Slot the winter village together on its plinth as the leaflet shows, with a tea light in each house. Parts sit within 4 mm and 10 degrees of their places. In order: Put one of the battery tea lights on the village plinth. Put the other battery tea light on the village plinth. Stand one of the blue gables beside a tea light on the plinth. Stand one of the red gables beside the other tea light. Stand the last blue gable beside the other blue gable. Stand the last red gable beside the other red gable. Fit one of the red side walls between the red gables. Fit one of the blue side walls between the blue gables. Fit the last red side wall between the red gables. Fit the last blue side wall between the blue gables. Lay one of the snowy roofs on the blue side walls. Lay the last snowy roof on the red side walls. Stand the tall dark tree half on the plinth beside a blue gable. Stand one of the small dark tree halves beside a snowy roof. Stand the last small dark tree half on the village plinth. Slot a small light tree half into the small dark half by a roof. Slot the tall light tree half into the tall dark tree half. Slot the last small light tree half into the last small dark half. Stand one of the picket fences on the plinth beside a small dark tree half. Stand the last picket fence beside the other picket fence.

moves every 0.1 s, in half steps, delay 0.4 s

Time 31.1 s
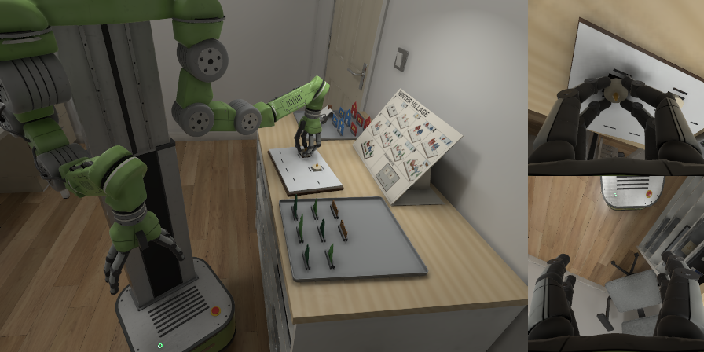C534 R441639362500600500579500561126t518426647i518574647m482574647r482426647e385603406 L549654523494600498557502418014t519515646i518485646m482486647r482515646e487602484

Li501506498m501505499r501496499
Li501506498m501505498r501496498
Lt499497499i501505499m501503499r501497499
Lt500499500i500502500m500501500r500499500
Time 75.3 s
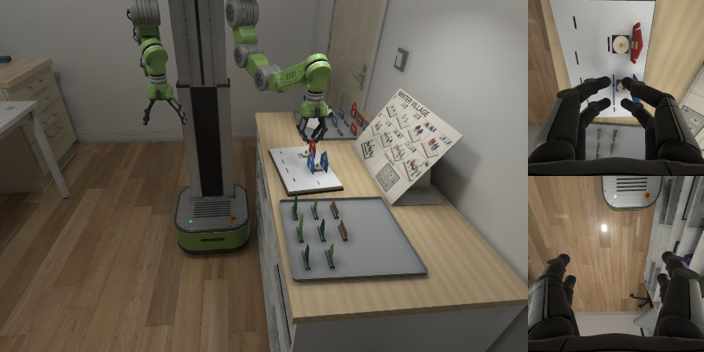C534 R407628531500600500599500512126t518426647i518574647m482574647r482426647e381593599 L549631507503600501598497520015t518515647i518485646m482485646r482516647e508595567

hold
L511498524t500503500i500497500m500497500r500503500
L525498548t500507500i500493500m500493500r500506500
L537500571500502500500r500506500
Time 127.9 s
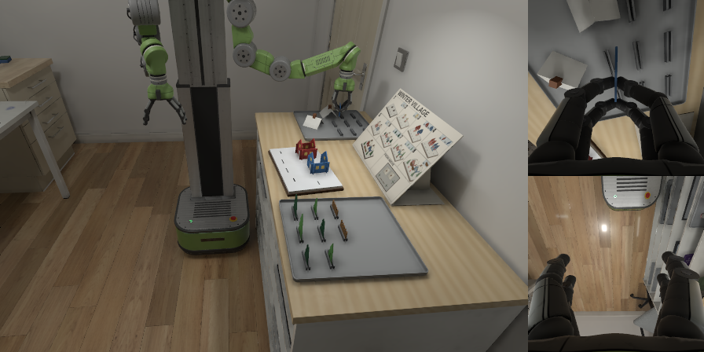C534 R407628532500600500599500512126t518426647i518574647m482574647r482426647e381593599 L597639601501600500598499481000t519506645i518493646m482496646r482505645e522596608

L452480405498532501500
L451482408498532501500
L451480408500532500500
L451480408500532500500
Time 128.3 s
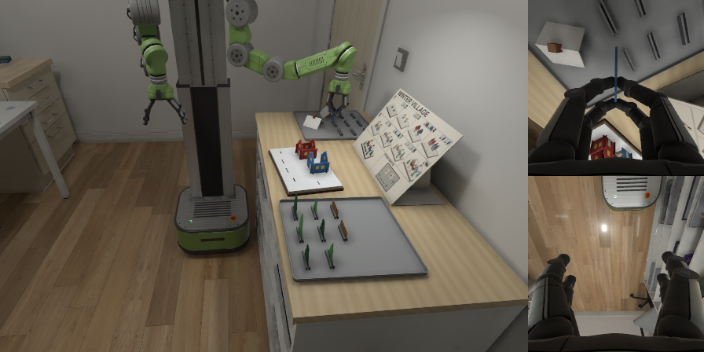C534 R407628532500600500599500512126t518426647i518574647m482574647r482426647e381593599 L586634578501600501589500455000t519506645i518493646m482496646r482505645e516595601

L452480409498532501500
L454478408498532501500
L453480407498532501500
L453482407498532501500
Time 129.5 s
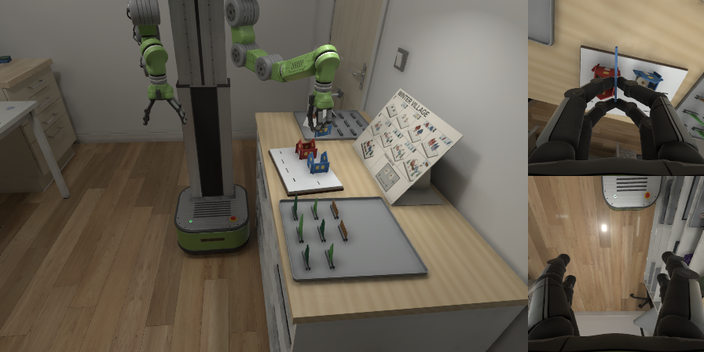C534 R407628532500600500599500512126t518426647i518574647m482574647r482426647e381593599 L555627516501600502536501407000t519506645i518493646m482496646r482505645e509586575

L495512492
hold
L499498503500500500500
hold
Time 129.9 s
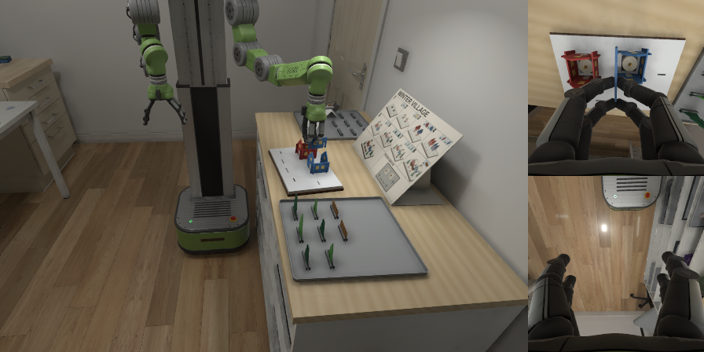C534 R407628531500600500599500512126t518426647i518574647m482574647r482426647e381593599 L549632503501600501522501403000t519506645i518493646m482496646r482505645e508584567

L498498501
L498500501
L498510501501502497500
L499520503
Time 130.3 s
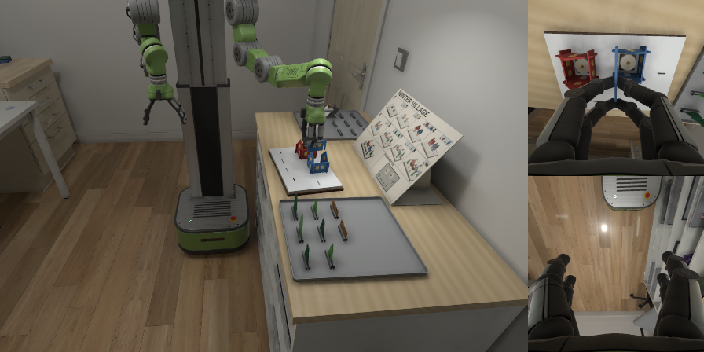C534 R407628532500600500599500512126t518426647i518574647m482574647r482426647e381593599 L549634503501600501521501402000t519506645i518493646m482496646r482505645e508585566

L498520504
L499514503
L498518501
L498522501
L498522501
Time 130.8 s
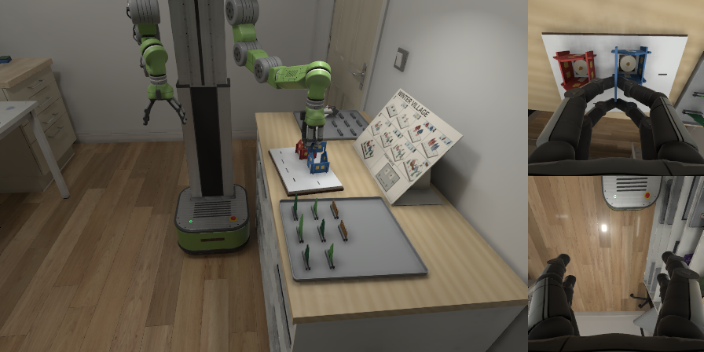C534 R407628532500600500599500512126t518426647i518574647m482574647r482426647e381593599 L549636502502600502521501402000t519506645i518493646m482496646r482505645e508586566

L497522502
L499518503e502518499
L499514503e500516500
L498518501
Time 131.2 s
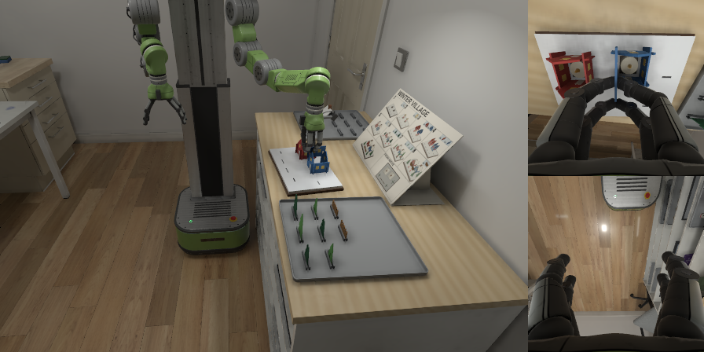C534 R407628532500600500599500512126t518426647i518574647m482574647r482426647e381593599 L549641502502600502521501402000t519506645i518493646m482496646r482505645e508588566

L497526502
L497522502
L498512501
L498504501
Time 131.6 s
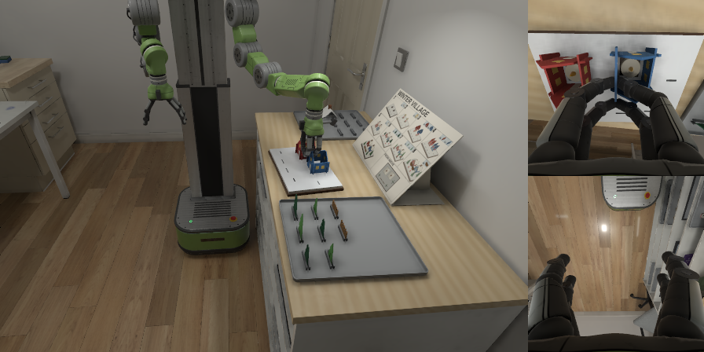C534 R407628532500600500599500512126t518426647i518574647m482574647r482426647e381594599 L549645502502600502521501402000t519506645i518493646m482496646r482505645e507592567

hold
hold
hold
Lt500488494i500519490m500518490r500482490
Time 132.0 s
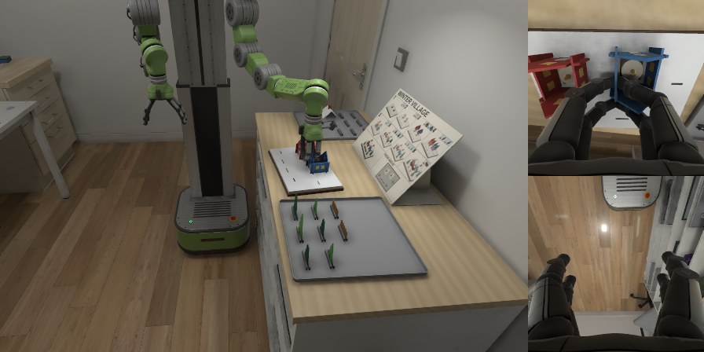C534 R407628532500600500599500512126t518426647i518574647m482574647r482426647e381593599 L549650502502600502521501402000t519506645i518493646m482496646r482505645e507593567

Lt499500500i500501500m500501500r500499500
Lt500501500i500499500m500499500r500501500
Lt500501500i500498500m500499500r500501500
Lt500501499m500499499r500501499
Lt500502499i500498499m500498499r500502499
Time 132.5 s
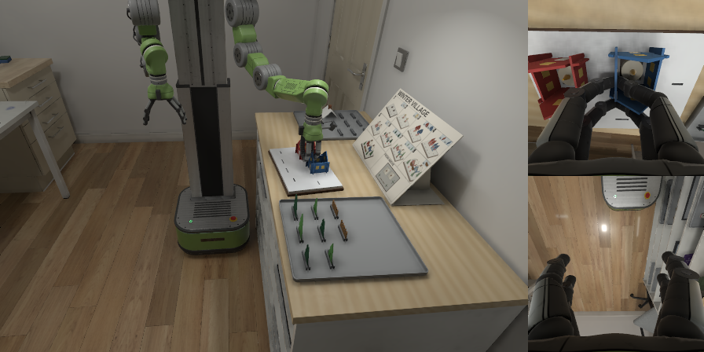C534 R407628532500600500599500512126t518426647i518574647m482574647r482426647e381593599 L549650502502600502521501402000t519506645i518493646m482495646r482505646e507593567

Lt500508500i500494500m500492500r500507500
Lt500508501i500493501
Lt500505501i500495501r500506501
hold
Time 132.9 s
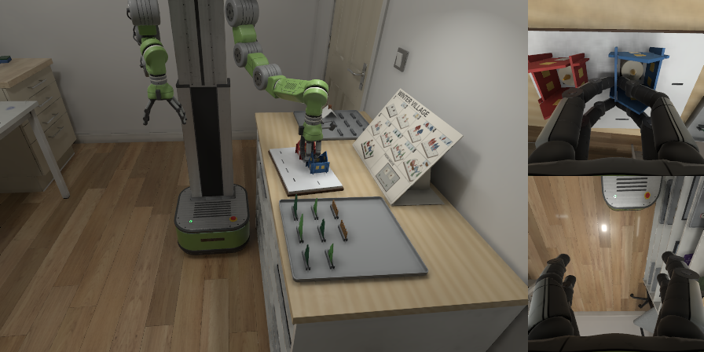C534 R407628532500600500599500512126t518426647i518574647m482574647r482426647e381593599 L549650502502600502521501402002t519508646i518490646m482493646r482508646e507593567

hold
L498496501m500499500
L498484501
L499462503
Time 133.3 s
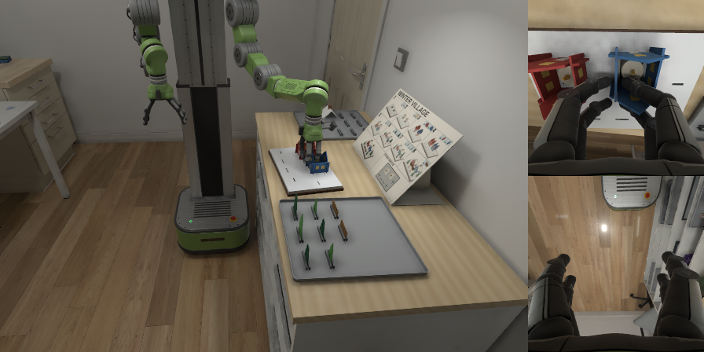C534 R407628532500600500599500512126t518426647i518574647m482574647r482426647e381593599 L549650502502600502521501402015t519516646i518485647m482486646r482514646e507593567

L499436506500498500500
L500414507500496500500
L502420518500488500500
L506450539502476499500
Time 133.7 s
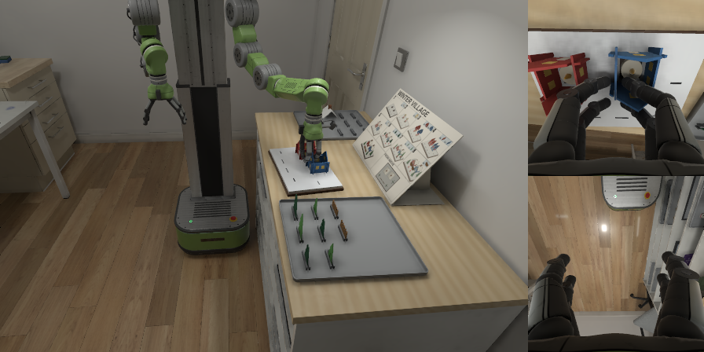C534 R407628532500600500599500512126t518426647i518574647m482574647r482426647e381593599 L549648502502600502521501402015t519515646i518484647m482485647r482515646e507593567

L509478554502466499500
L510492556500464500500
L510498556500464500500
L511500557501462502500
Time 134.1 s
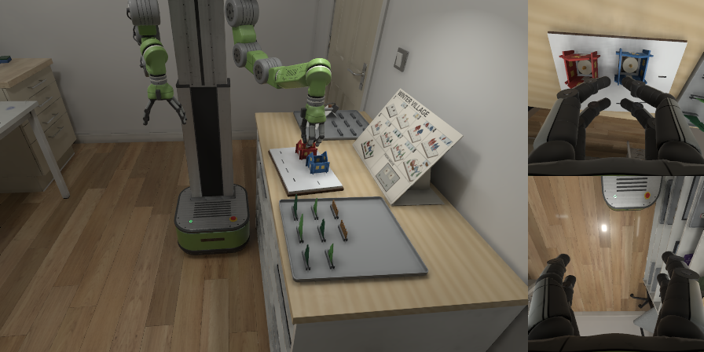C534 R407628532500600500599500512126t518426647i518574647m482574647r482426647e381593599 L550632505502600501527501404015t519515646i518484647m482485647r482515646e508587567

L510500556501464502500
L510498556502464499500
L510498556502464499500
L509500554500464500500
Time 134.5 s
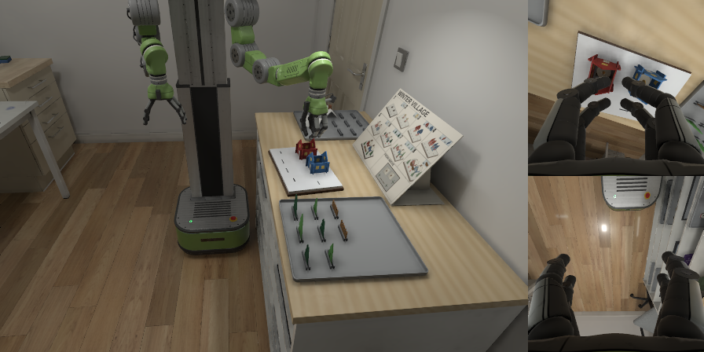C534 R407628532500600500599500512126t518426647i518574647m482574647r482426647e381593599 L552631517502600501552500415015t519515646i518484647m482485647r482515646e507589575

L510500556500464500500
L510500556500464500500
L510502556500464500500
L509506554501464502500
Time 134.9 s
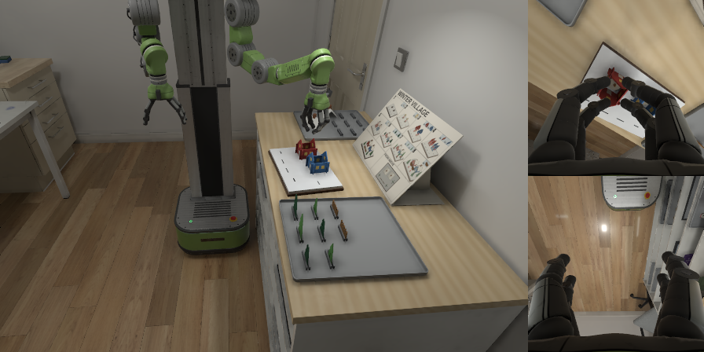C534 R407628532500600500599500512126t518426647i518574647m482574647r482426647e381593599 L555631529502600502573500432015t519515646i518484647m482485647r482515646e505591582

L512506554503464501500
L512506554502464499500
L510506556500464500500
L509506557500464500500
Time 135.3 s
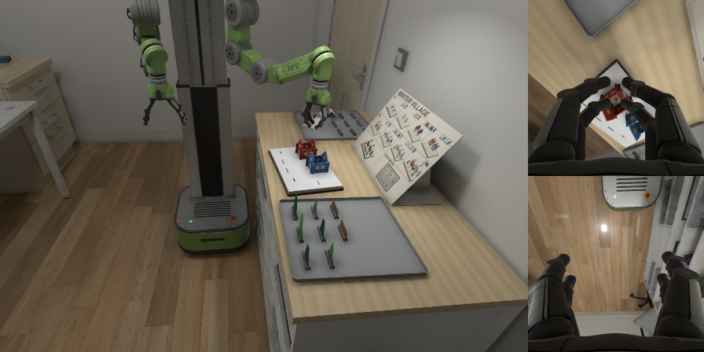C534 R407628532500600500599500512126t518426647i518574647m482574647r482426647e381593599 L558631541501600501589500455015t519515646i518484647m482485647r482515646e504594589

L510504556500464500500
L510506556500464500500
L510506556500464500500
L509506554500464500500
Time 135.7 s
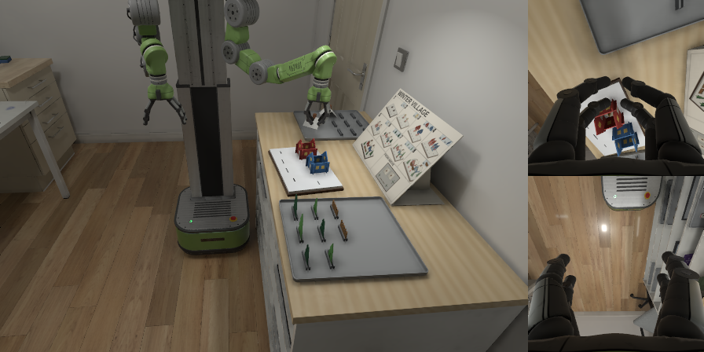C534 R407628532500600500599500512126t518426647i518574647m482574647r482426647e381593599 L560633552500600502598500481015t519515646i518484647m482485647r482515646e502596594

L510506556500462500500
L510506556502464499500
L510506556502464499500
L510506556500464500500
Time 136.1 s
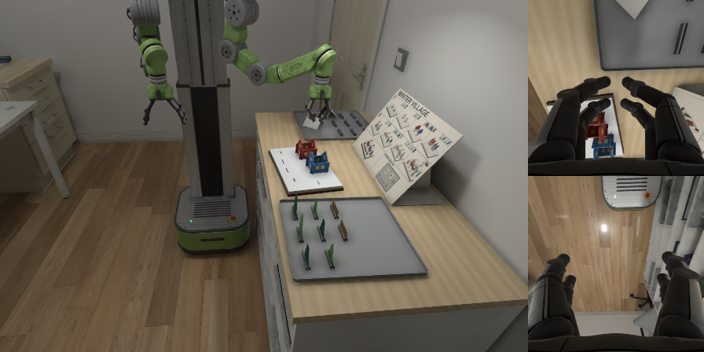C534 R407628532500600500599500512126t518426647i518574647m482574647r482426647e381593598 L563635564500600501600500508015t519515646i518484647m482485647r482515646e501598599

L510506556499464498500
L510506556499464498500
L510506556500464500500
L512506554500464500500
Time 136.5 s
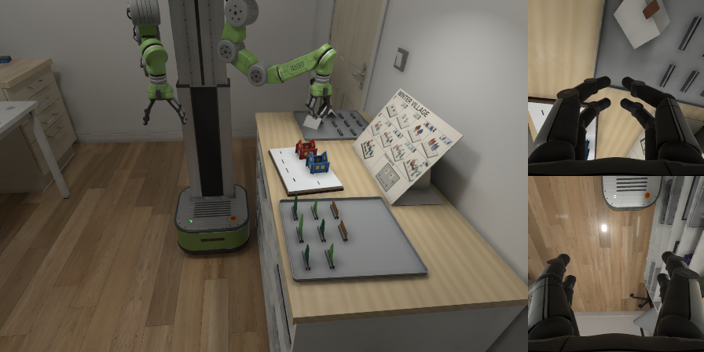C534 R407628532500600500599500512126t518426647i518574647m482574647r482426647e381593598 L565636576500600501594500535015t519515646i518484647m482485647r482515646e500601603

L509506554500464500500
L509504554500464500500
L510508551500466500500
L508510545500470500500
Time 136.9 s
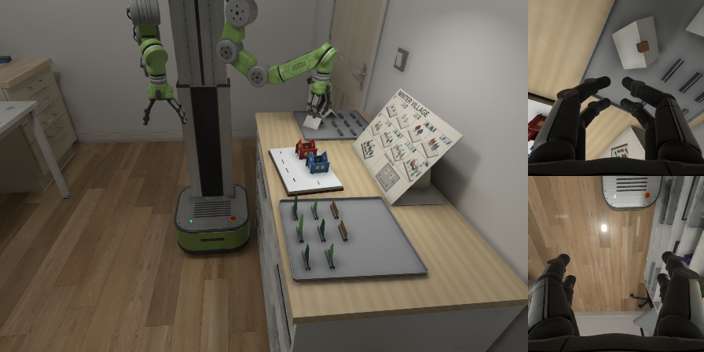C534 R407628532500600500599500512126t518426647i518574647m482574647r482426647e381593599 L568638588500600500580500559015t519515646i518484647m482485647r482515646e499603606

L506512534502478499500
L505512526502484499500
L501508516500490500500
hold
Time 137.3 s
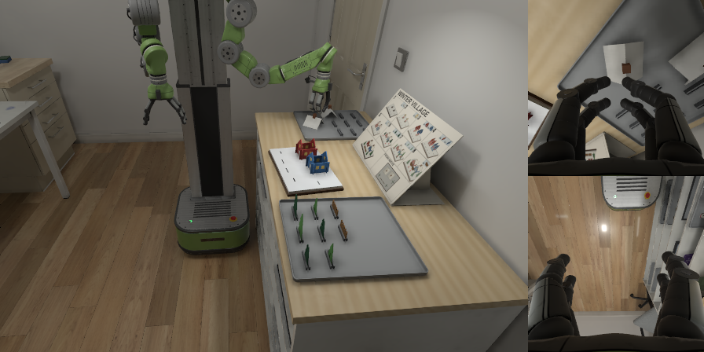C534 R407628532500600500599500512126t518426647i518574647m482574647r482426647e381593599 L571640599500600499562501578015t519515646i518484647m482485647r482515646e500604609

hold
hold
hold
L497516499t500503500i500497500m500497500r500504500
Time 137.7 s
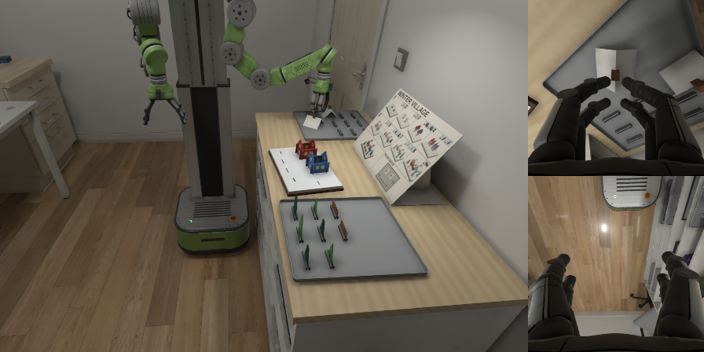C534 R407628532500600500599500512126t518426647i518574647m482574647r482426647e381593599 L572642603500600500553501585015t519515646i518484647m482485647r482515646e500607610

L497532499500502500500t500507500i500494500m500493500r500507500e491518501
L497532499t500506500i500494500m500494500e488512500
L497524499
L498512501
hold
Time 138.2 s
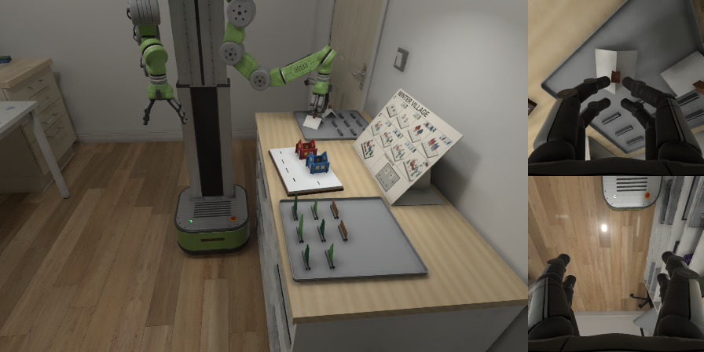C534 R407628532500600500599500512126t518426647i518574647m482574647r482426647e381593599 L571645603499600500554501584018t519517646i518483647m482483647r482516646e500608610

hold
hold
Lt500496500i500505500m500505500r500496500
hold
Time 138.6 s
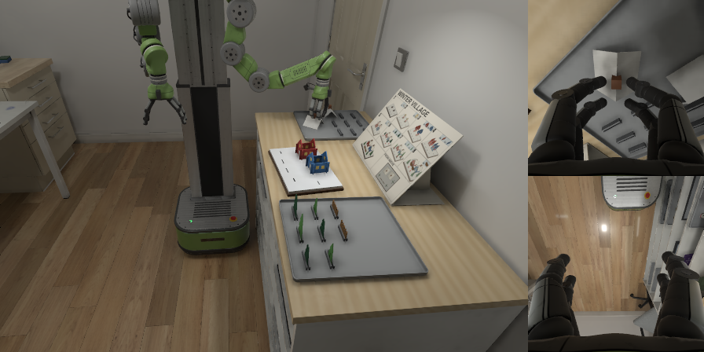C534 R407628532500600500599500512126t518426647i518574647m482574647r482426647e381593599 L572649603499600500554501584028t519522646i518478647m482478647r482522646e499610610

Lt500496500i500505500m500505500r500496500
Lt500496500i500505500m500505500r500496500
Lt500496500i500505500m500505500r500496500
Lt500496500i500505500m500505500r500496500
Lt500496500i500506500m500505500r500496500
Lt500501500i500501500r500496500
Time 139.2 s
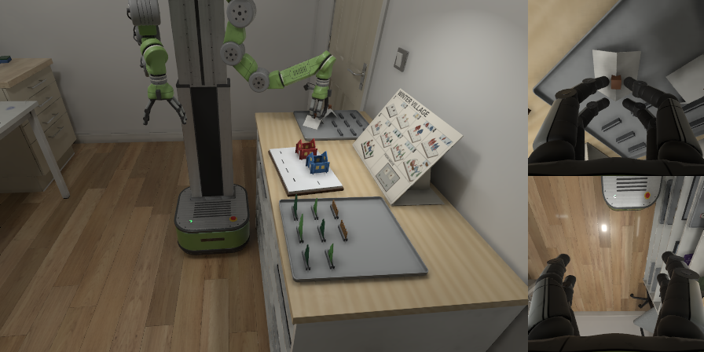C534 R407628532500600500599500512126t518426647i518574647m482574647r482426647e381593599 L572649603500600500554500584019t519518646i518483647m482483647r482518646e499610610

Lt500501500r500496500
Lt500494498i500510496m500507497r500494498
Lt500484493i500522489m500519490r500482491
Lt500477489i500532482m500528483r500473484
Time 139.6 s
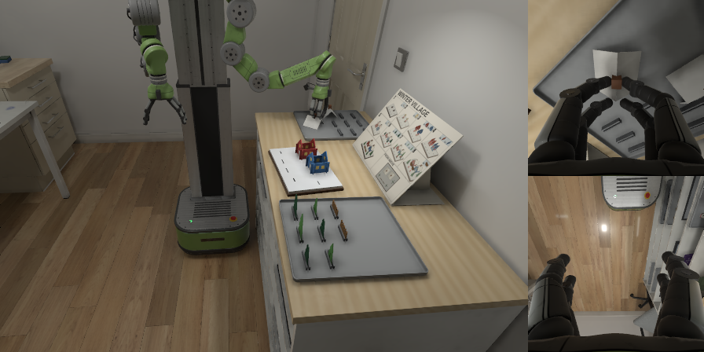C534 R407628532500600500599500512126t518426647i518574647m482574647r482426647e381593599 L572649603500600500554500584012t519514647i518487647m482489647r482514646e499610610

Lr500477486
Lt500480491i500529484m500521488r500479488
Lt500481491i500528485m500520489r500480489
Lt500482491m500519489r500481489
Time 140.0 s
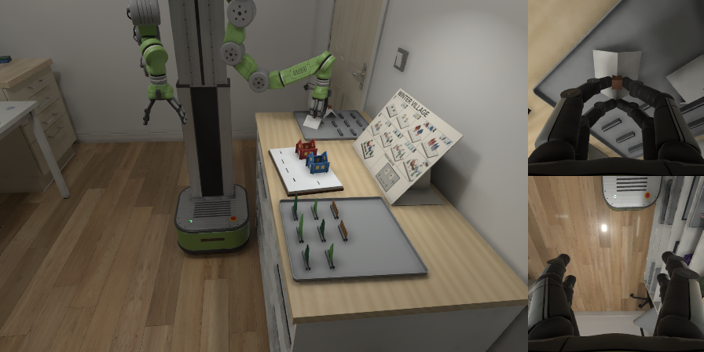C534 R407628532500600500599500512126t518426647i518574647m482574647r482426647e381593599 L572649603500600500554500584009t519513646i518489646m482496644r482507644e499610610

Li500527486m500518490r500481490
L497486499t500483492i500526486r500482490
L499464498i500526487
L497448481499496498500r500482491
L493444449500488500500m500517491
L490450423500482500500
L489460407500480500500
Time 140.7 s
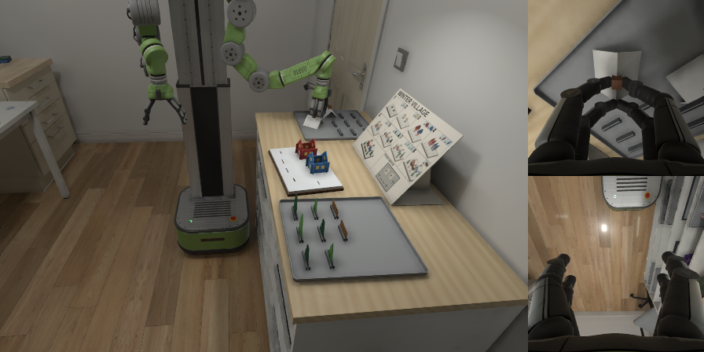C534 R407628532500600500599500512126t518426647i518574647m482574647r482426647e381593599 L571648603500600500554500584008t519513646i518489646m482496643r482507644e499610610

L490466401500480500500
L489468400498478501500
L489468400498478501500i500525487r500483491
L488468402497478499500
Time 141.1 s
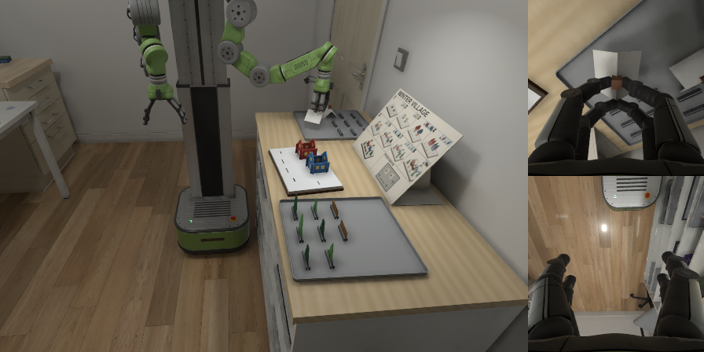C534 R407628532500600500599500512126t518426647i518574647m482574647r482426647e381593599 L571637593500600500548500588008t519513646i518489646m482496644r482507644e500603608

L488468402497478499500
L490468401497478499500
L490468401498478501500
L489468400498478501500
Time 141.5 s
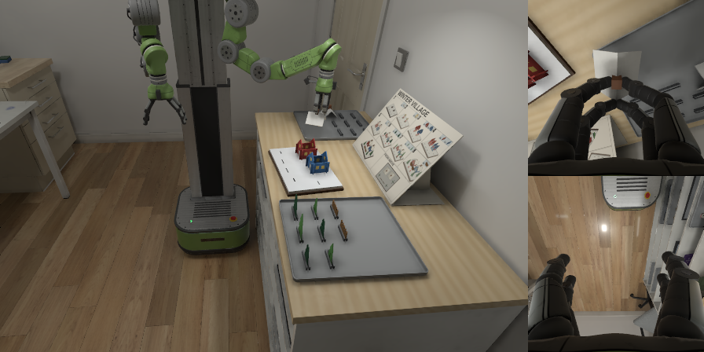C534 R407628532500600500599500512126t518426647i518574647m482574647r482426647e381593599 L568630571500600501533500594008t519513646i518489646m482496644r482507644e503595601

L489474400499478498500
L489486400499478498500
L489494400497478499500
L488496398497476499500
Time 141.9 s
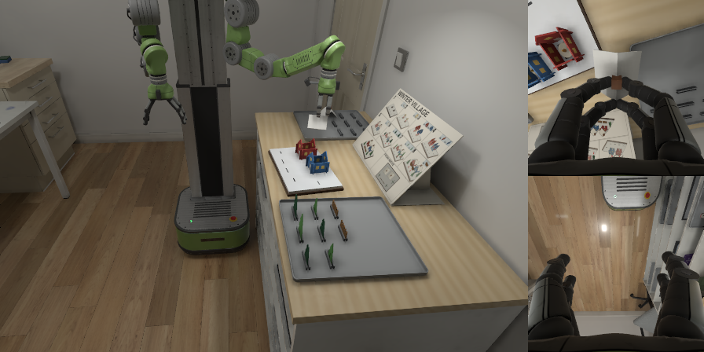C534 R407628532500600500599500512126t518426647i518574647m482574647r482426647e381593599 L567625552500600500518500598008t519513646i518489646m482496644r482507644e508589591

L488498398497476499500
L489502400497478499500
L492516415497482499500
L493536438496486498500
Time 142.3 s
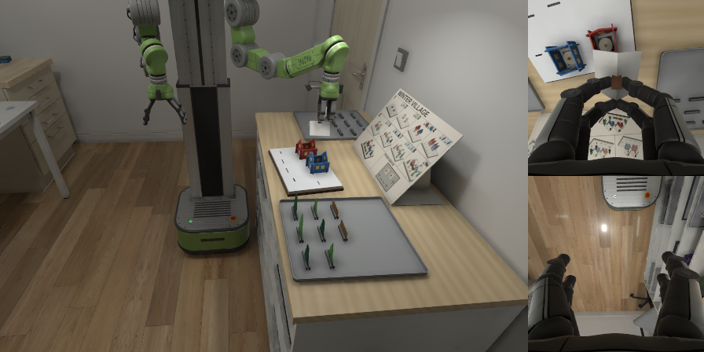C534 R407628532500600500599500512126t518426647i518574647m482574647r482426647e381593599 L564621526500600501500499600008t519513646i518489646m482496644r482507644e514585577

L496546462496490498500
L498540479
L499524491497498499500
hold
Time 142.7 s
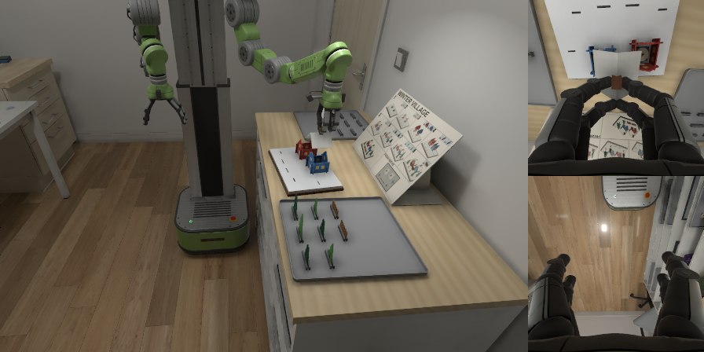C534 R407628532500600500599500512126t518426647i518574647m482574647r482426647e381593599 L562621507499600501485499599008t519513646i518489646m482496644r482507644e518585562

hold
hold
hold
L498512504499500498500
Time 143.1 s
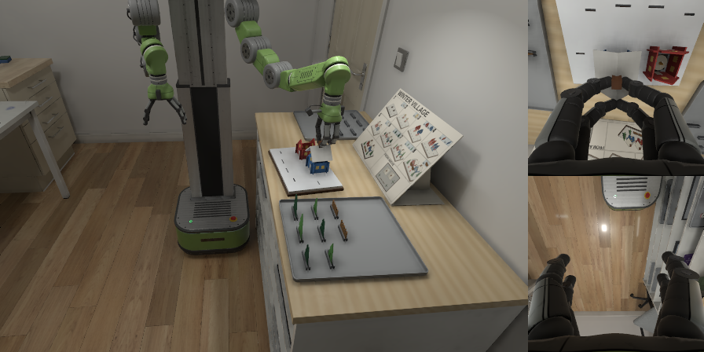C534 R407628532500600500599500512126t518426647i518574647m482574647r482426647e381593599 L561631498500600500478500598008t519513646i518489646m482496644r482507644e518589559

L496526505501500497500
L495522503
L497512502
hold
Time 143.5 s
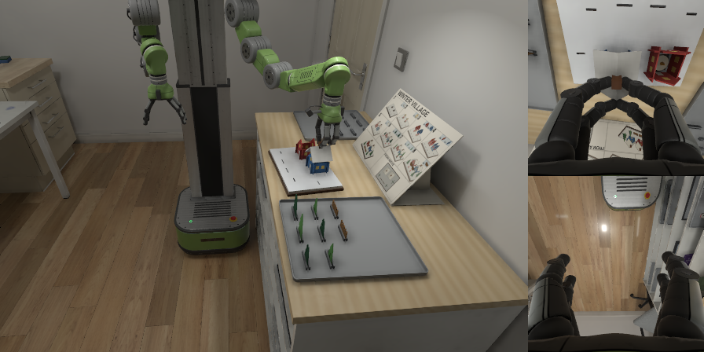C534 R407628532500600500599500512126t518426647i518574647m482574647r482426647e381593599 L562631498500600500478500598008t519513646i518489646m482496644r482507644e518589559

hold
hold
hold
Lt500488495i500519492m500513494r500487494
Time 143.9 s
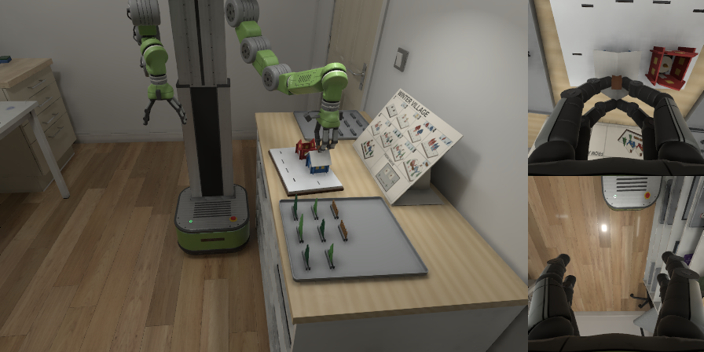C534 R407628532500600500599500512126t518426647i518574647m482574647r482426647e381593599 L561636498501600500478500598008t519513646i518489646m482496644r482507644e517591560

Lt500496498i500507497m500504498r500496498
Lt500501500i500499500m500499500r500501500
Lt500501500i500499500m500499500r500501500
Lt500502500i500498500m500498500r500501500
Lt500502500i500498500m500498500r500502500
Lt500506500i500494500m500492500r500506500
Lt500509500i500489499m500485501r500513501
Lt500507500i500491500m500485502r500513502
Lm500489502
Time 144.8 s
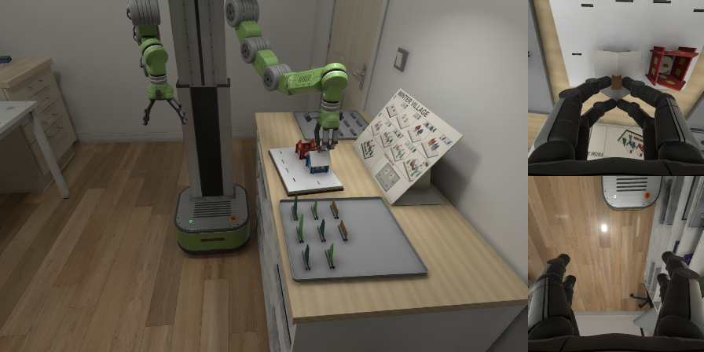C534 R407628532500600500599500512126t518426647i518574647m482574647r482426647e381593599 L561636499501600500478500598013t519515646i518486647m482494644r482509645e517591560

Lm500494501r500505501
hold
Lr500502500
hold
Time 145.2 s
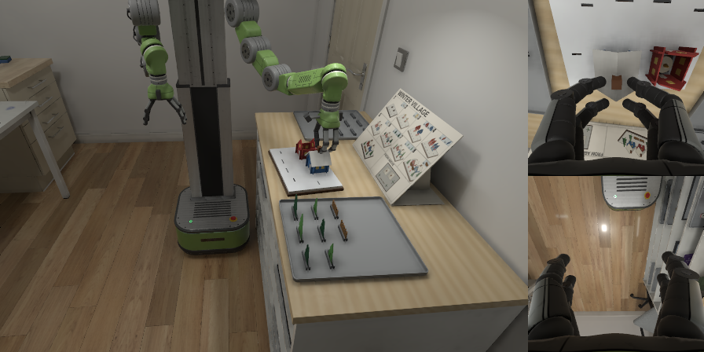C534 R407628532500600500599500512126t518426647i518574647m482574647r482426647e381593599 L561636499501600500478500598031t519523646i518477646m482480645r482520646e517591560

L498492501
L499472503
L499452510500502500500
L505454540500514500500
L512466573500526500500
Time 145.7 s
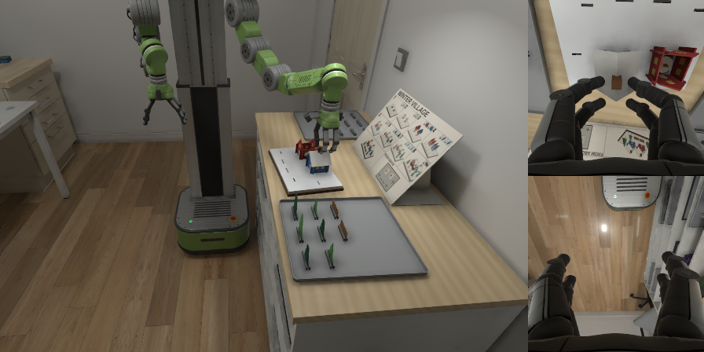C534 R407628532500600500599500512126t518426647i518574647m482574647r482426647e381593599 L561636499501600500478500598032t519524646i518476647m482476646r482524646e517591560

L520484597500534500500
L522498606500538500500
L523508607503538501500
L522512606503538501500
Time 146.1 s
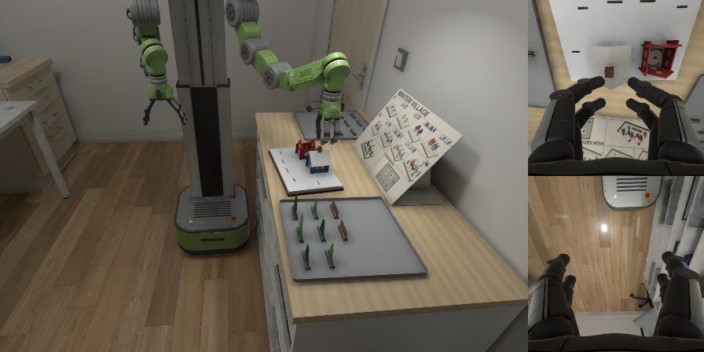C534 R407628531500600500599500512126t518426647i518574647m482574647r482426647e381593599 L563628504501600499485501599032t519524646i518476647m482476646r482524646e517590561

L522514606503538501500
L522512606503538501500
L523512607503538501500
L523512607502538499500
